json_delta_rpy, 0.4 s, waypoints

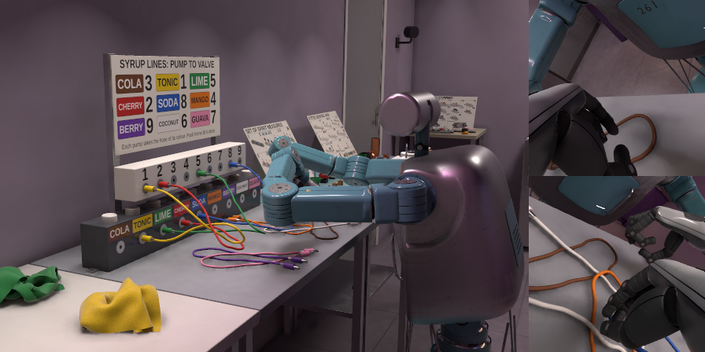R 573 -100 50, 5 8 -100, -72 69 2, 3, tips 15 38 124, 23 55 125, 7 56 125. L 445 -8 56, 5 -7 -100, 63 78 -2, 8, tips 17 -31 106, 18 -63 108, 6 -43 75. Base. Camera -212 1672 520, 44 -88 -18, -89 -45 0

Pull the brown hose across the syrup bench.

{"right": {"position": {"x": -4.5, "y": 0.0, "z": -8.0}, "rotation": {"roll": -0.2, "pitch": 0.4, "yaw": -0.8}, "thumb": {"thumb_x": 0.1, "thumb_y": -0.3, "thumb_z": 0.1}, "index": {"index_x": -0.1, "index_y": 0.0, "index_z": -0.1}, "middle": {"middle_x": 0.0, "middle_y": 0.2, "middle_z": 0.1}}, "left": {"thumb": {"thumb_x": 0.0, "thumb_y": -0.2, "thumb_z": 0.3}, "index": {"index_x": 0.0, "index_y": 0.1, "index_z": -0.3}, "middle": {"middle_x": -0.1, "middle_y": -0.2, "middle_z": -0.2}}, "base": {"forward": 0.3, "left": 0.7, "turn_left": 0.0}}
